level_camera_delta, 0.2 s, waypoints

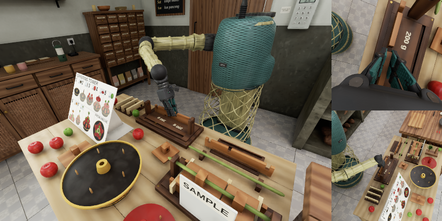R 13 473 715, 27 92 -27, -64 -3 -77, 11. Base. Camera 540, -3 54 84, 100 5 0

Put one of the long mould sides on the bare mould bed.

R498504499502500497489
